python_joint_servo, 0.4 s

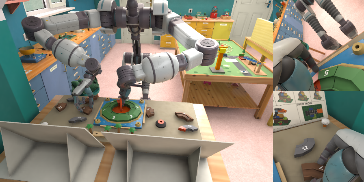R joints 118 54 -118 128 28 -81 150, 653 -206 36, 30 27 -92, 64 -77 -2, 19, tips 21 31 153, 22 87 154, 9 54 90. L joints 107 32 -93 99 117 -81 -114, 575 -7 51, 3 -24 -97, 99 15 0, 34, tips 21 -21 153, 22 -96 155, 9 -55 79. Torso joints 398. Base. Camera 1430 183 648, -85 -10 -52, -12 99 0
right.servo_j([2.068, 0.938, -2.068, 2.241, 0.485, -1.407, 2.611])
right.gripper.move(0.019)
right.move_thumb(0.021, 0.031, 0.153)
right.move_index(0.022, 0.087, 0.154)
right.move_middle(0.009, 0.054, 0.090)
left.servo_j([1.866, 0.562, -1.621, 1.736, 2.043, -1.412, -1.982])
left.gripper.move(0.034)
left.move_thumb(0.021, -0.021, 0.153)
left.move_index(0.022, -0.096, 0.155)
left.move_middle(0.009, -0.055, 0.079)
torso.move(0.398)
base.move(0.000, 0.000, 0.000)

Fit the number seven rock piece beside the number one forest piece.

right.servo_j([2.082, 0.934, -2.055, 2.249, 0.506, -1.415, 2.597])
right.gripper.move(0.004)
right.move_thumb(0.022, 0.043, 0.151)
right.move_index(0.024, 0.075, 0.152)
right.move_middle(0.009, 0.054, 0.083)
left.servo_j([1.880, 0.572, -1.615, 1.749, 2.055, -1.414, -1.967])
left.gripper.move(0.036)
left.move_thumb(0.021, -0.020, 0.153)
left.move_middle(0.009, -0.055, 0.091)
